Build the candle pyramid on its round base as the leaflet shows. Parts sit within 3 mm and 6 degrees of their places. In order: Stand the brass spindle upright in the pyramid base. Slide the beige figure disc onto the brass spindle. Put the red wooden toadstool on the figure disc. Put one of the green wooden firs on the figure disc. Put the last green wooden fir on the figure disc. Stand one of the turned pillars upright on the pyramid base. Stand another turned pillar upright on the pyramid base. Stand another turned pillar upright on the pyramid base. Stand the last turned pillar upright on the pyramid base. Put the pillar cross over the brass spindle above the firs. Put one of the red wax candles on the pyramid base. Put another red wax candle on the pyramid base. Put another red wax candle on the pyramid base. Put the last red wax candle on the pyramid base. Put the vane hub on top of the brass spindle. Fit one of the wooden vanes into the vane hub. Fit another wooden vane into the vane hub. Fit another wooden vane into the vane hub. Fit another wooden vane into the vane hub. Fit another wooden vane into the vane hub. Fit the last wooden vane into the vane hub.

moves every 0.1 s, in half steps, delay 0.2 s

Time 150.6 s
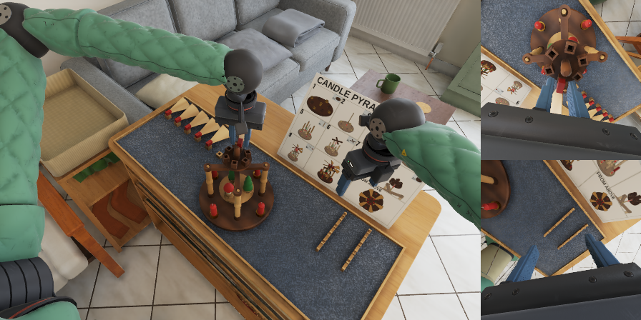C552 R571648344500600500596500529080e605579222 L502642376500600501403500523024e379585405

L480480531498506501500
L466502556498512501500e469526508
L451516579499518503500e454536509
L443524592497522503500e449548511
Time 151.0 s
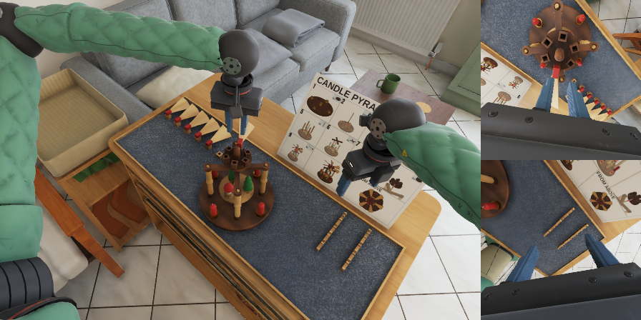C552 R571648344500600500596500529080e605579222 L499637382500600500404500527024e376586405

L441528598496524501500e450552510
L443546592496524501500e455558511
R499498498 L449566580499524503500e466558511
L460588563499524503500e478554510
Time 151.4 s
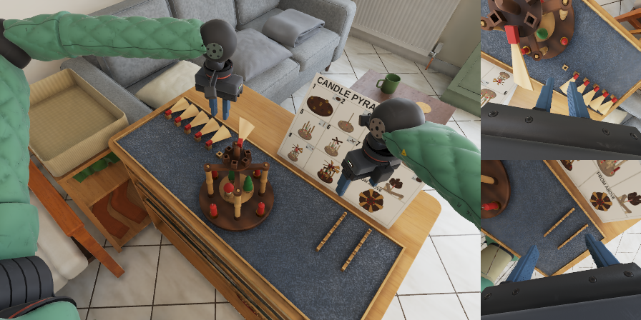C552 R571648344500600500596500528080e605579222 L486645405498600497411500545024e360598406

L469600553499526503500e485552512
L476610539496524501500e494552513
L483608528496524501500e503550514
L486602518498520501500e507546512
